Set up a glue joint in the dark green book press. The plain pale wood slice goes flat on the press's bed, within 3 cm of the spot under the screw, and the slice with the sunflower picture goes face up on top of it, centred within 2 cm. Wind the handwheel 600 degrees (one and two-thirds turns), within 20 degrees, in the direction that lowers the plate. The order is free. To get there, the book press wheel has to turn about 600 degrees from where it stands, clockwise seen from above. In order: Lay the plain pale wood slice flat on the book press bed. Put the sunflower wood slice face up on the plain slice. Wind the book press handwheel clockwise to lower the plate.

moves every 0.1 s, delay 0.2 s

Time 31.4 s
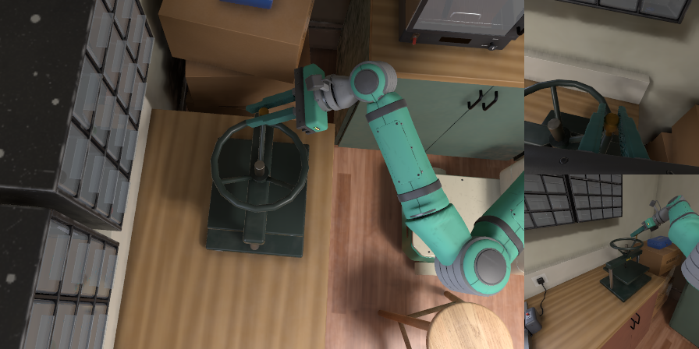C574 R495741357418557499498500600021e599723275

R541500482
R547500472
R543500461
R536500452
R524500445
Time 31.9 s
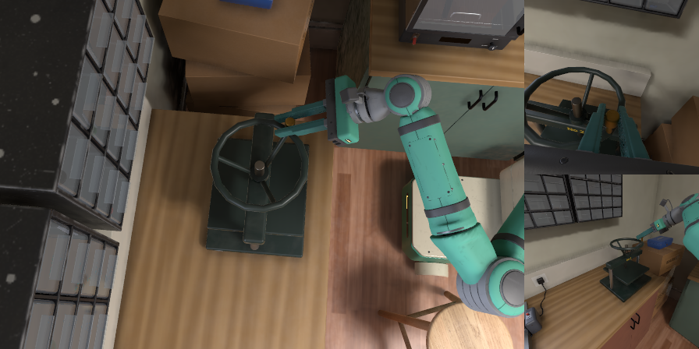C574 R513741349418557500500499600022e610725266

R511500442
R495500440e541507481
R481500441
R467500449
R457500458
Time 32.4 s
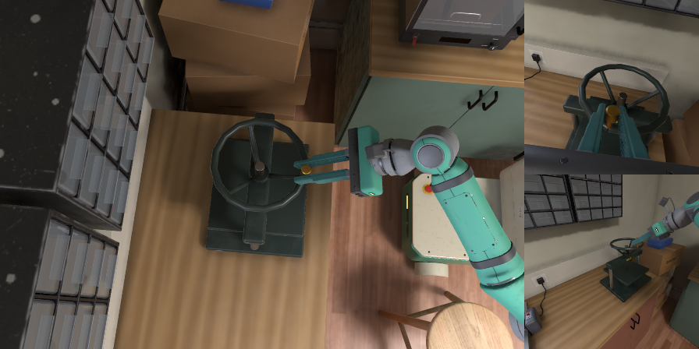C574 R519741322418558501501499600022e635730251

R449500470
R444500481
R442500495
R443500506
R446500519
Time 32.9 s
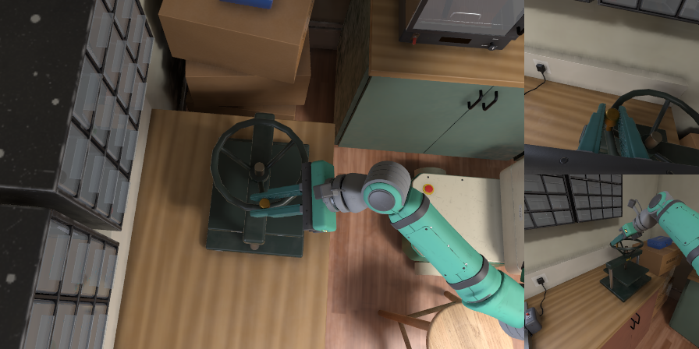C574 R495741307419558501500499600022e630731253

R451500530e456492531
R459500541e458491532
R468500549
R482500556
R496500560
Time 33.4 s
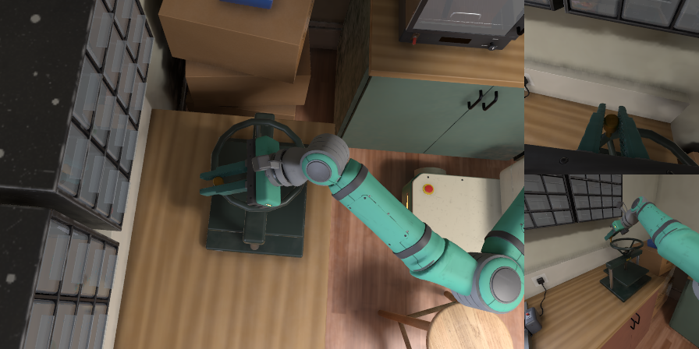C574 R470741320418558499499501600022e607727268

R513500559
R528500555
R541500545
R548500534
R554501521e510495489
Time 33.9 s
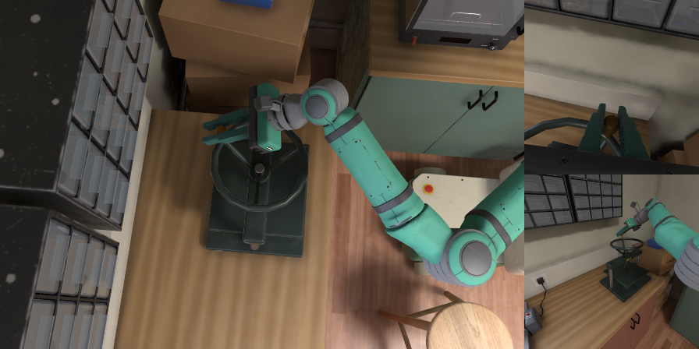C574 R472741346418557499499500600022e595726280

R558501508
R558501493
R555501481
R550501468
R543501457
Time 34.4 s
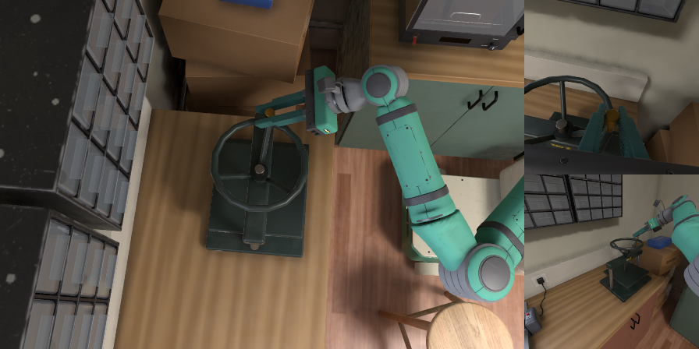C574 R503741355418557501500499600022e602725273

R533501448
R521500441
R506500439
R492500439
R478500443
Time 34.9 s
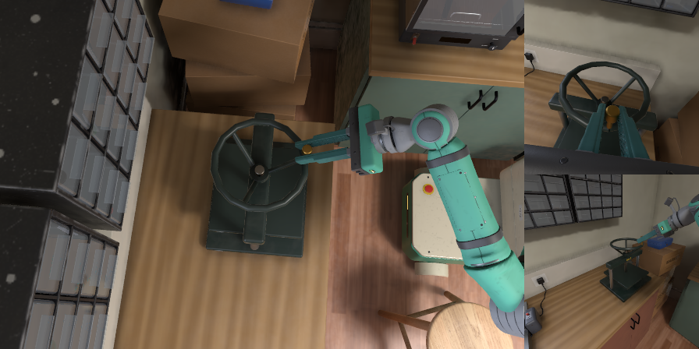C574 R522741333418558501501499600022e626730255

R466500449
R455500461e492499503
R448500471e479496509
R444500484e467495515
R442500496e460495520
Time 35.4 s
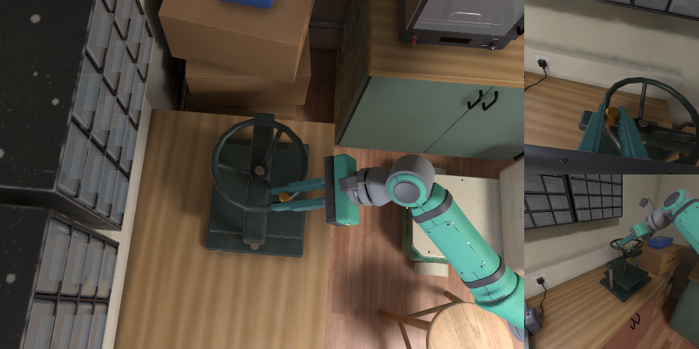C574 R506741309419558501500499600022e636733251

R444500509e456494524
R448500520e456494528
R456500527e460495528
R466500530e467496525
R477500527
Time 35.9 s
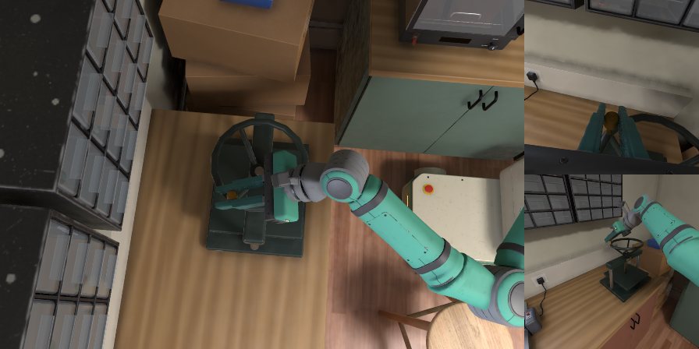C574 R480741311419558499499500600022e615730262

R485500522
R492500513
hold
hold
R500500500500500500500
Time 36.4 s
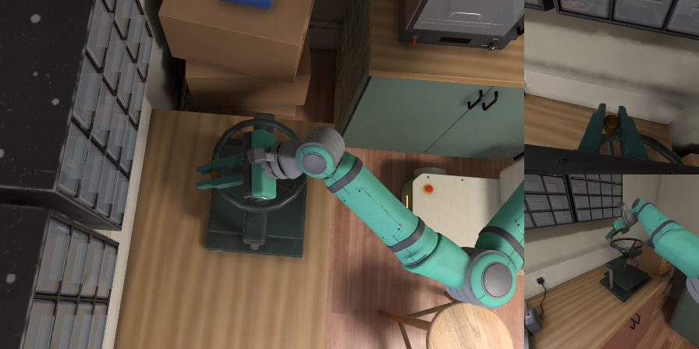C574 R469741322418558499499500600021e604728271

hold
hold
hold
R500500500500500500524
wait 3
R502498501500500500540
R509493503500499501540
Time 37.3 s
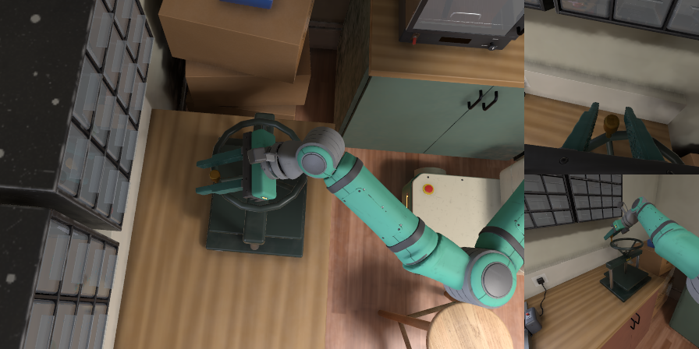C574 R470741322418558499499500600045e604728270

R520486503500499501540
R532479502500500500540
R541474501500500499540
R544473501500500499510
R542473501
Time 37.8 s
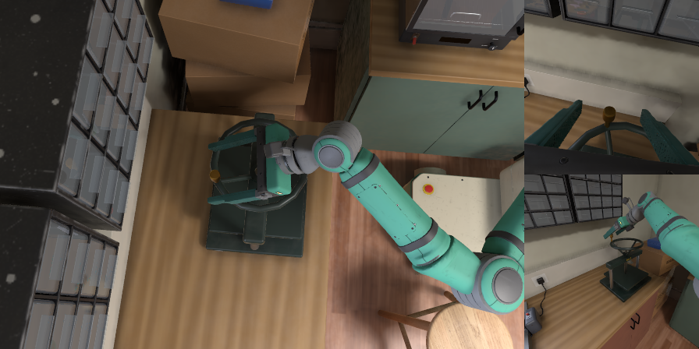C574 R478735323418557498498500600118e608726267

R537477501
R529482501
R520487500e512489494
R512493501
R505497500
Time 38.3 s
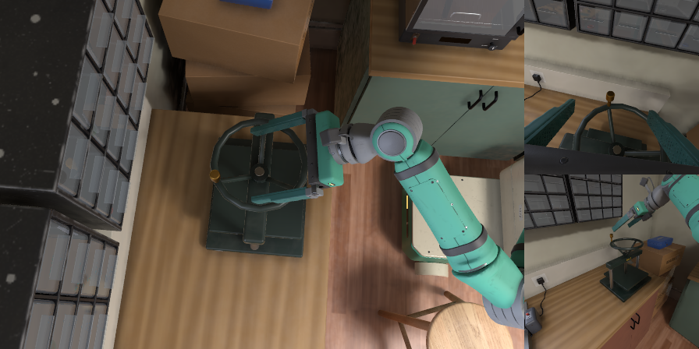C574 R498722323418557498498501600128e619719260

hold
hold
hold
hold
hold
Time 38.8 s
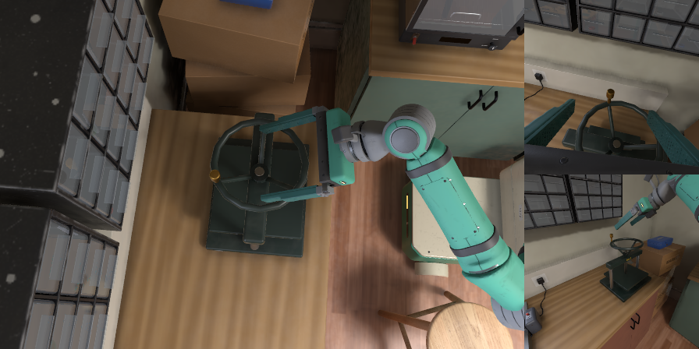C574 R503720323418557498498500600128e621717259

hold
hold
hold
hold
hold
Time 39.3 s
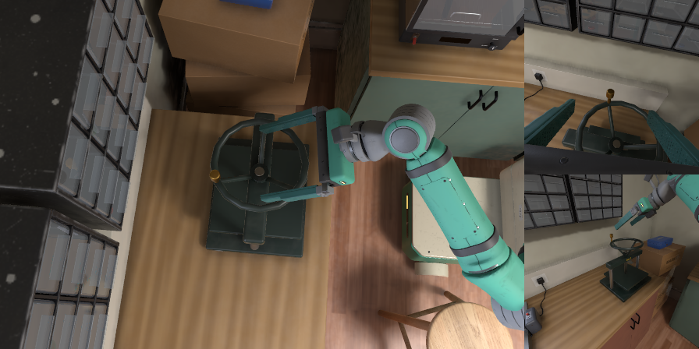C574 R503720323418558498498500600128e621717259

done
